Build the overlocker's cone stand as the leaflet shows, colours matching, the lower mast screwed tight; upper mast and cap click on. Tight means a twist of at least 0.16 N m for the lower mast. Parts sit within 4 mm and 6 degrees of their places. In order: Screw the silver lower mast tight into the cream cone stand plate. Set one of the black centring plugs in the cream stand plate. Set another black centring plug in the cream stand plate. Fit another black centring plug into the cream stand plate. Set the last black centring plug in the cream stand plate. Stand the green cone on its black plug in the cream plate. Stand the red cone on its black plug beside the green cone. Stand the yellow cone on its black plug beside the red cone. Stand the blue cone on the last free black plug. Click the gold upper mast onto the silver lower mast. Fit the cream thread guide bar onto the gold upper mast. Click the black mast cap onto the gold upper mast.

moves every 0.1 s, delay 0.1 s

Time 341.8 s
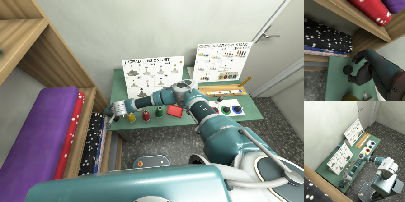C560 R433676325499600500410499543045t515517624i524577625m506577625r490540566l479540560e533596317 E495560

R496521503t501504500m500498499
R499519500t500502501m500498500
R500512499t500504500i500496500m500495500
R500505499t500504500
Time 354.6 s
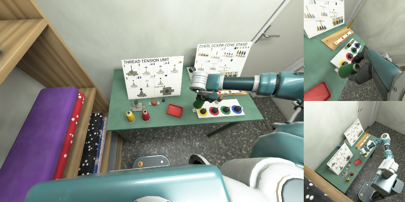C560 R578640340499600500598501519035t515521624i524571625m506571625r490542556l478542551e610554289 E495560

R550495502501503499500
R551496501500503500500
R552497502500503500500
R552498502500503499500
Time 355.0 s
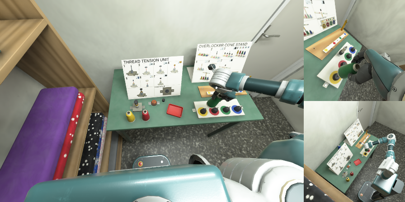C560 R600638341499600500599501515035t515521624i524571625m506571625r489543556l478542551e617553275 E495560

R552499502501503499500
R551501502501503500500
R550506502500503500500
R546511501500502499500
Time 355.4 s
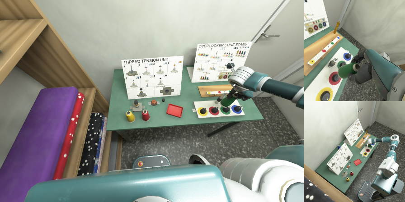C560 R623640343499600500599501510035t515521624i524571625m506571625r489543556l478542551e619554268 E495560

R533515500
R519517500501501499500
R507511499
hold
